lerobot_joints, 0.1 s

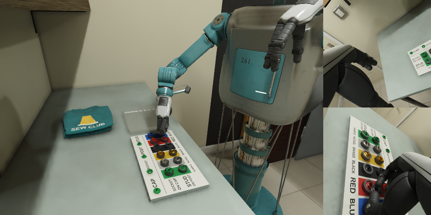R joints 41 32 -49 102 42 -63 8, 496 -98 38, 2 3 -100, 74 67 3, 5, tips 17 32 106, 18 59 108, 6 44 69. L joints 90 55 -48 136 76 -110 70, 398 222 350, 0 0 -100, -100 0 0, 96, tips 15 12 123, 21 -106 124, 4 -106 125. Torso joints 327. Base. Camera 866 431 429, -51 -76 -41, -83 56 0
{"right_j1.pos": 41.1, "right_j2.pos": 31.5, "right_j3.pos": -49.3, "right_j4.pos": 102.2, "right_j5.pos": 41.8, "right_j6.pos": -62.6, "right_j7.pos": 8.1, "right_grip.pos": 5, "right_thumb_x.pos": 17.4, "right_thumb_y.pos": 32.0, "right_thumb_z.pos": 106.3, "right_index_x.pos": 18.1, "right_index_y.pos": 59.4, "right_index_z.pos": 108.4, "right_middle_x.pos": 6.3, "right_middle_y.pos": 44.2, "right_middle_z.pos": 68.6, "left_j1.pos": 90.3, "left_j2.pos": 54.9, "left_j3.pos": -48.0, "left_j4.pos": 135.9, "left_j5.pos": 76.5, "left_j6.pos": -109.5, "left_j7.pos": 69.7, "left_grip.pos": 100, "left_thumb_x.pos": 15.2, "left_thumb_y.pos": 12.0, "left_thumb_z.pos": 123.1, "left_index_x.pos": 21.2, "left_index_y.pos": -105.7, "left_index_z.pos": 124.2, "left_middle_x.pos": 4.1, "left_middle_y.pos": -106.2, "left_middle_z.pos": 125.3, "t1.pos": 326.5, "forward.pos": 0.0, "left.pos": 0.0, "turn_left.pos": 0.0}

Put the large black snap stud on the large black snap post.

{"right_j1.pos": 42.8, "right_j2.pos": 23.8, "right_j3.pos": -50.7, "right_j4.pos": 97.5, "right_j5.pos": 34.2, "right_j6.pos": -64.4, "right_j7.pos": 13.9, "right_grip.pos": 2, "right_thumb_x.pos": 17.3, "right_thumb_y.pos": 33.3, "right_thumb_z.pos": 105.1, "right_index_x.pos": 18.2, "right_index_y.pos": 56.0, "right_index_z.pos": 106.9, "right_middle_x.pos": 6.3, "right_middle_y.pos": 44.3, "right_middle_z.pos": 68.6, "left_j1.pos": 90.3, "left_j2.pos": 54.9, "left_j3.pos": -47.9, "left_j4.pos": 135.9, "left_j5.pos": 76.5, "left_j6.pos": -109.5, "left_j7.pos": 69.8, "left_grip.pos": 100, "left_thumb_x.pos": 15.2, "left_thumb_y.pos": 12.0, "left_thumb_z.pos": 123.1, "left_index_x.pos": 21.2, "left_index_y.pos": -105.7, "left_index_z.pos": 124.2, "left_middle_x.pos": 4.1, "left_middle_y.pos": -106.2, "left_middle_z.pos": 125.3, "t1.pos": 326.5, "forward.pos": -0.1, "left.pos": 0.0, "turn_left.pos": 0.0}
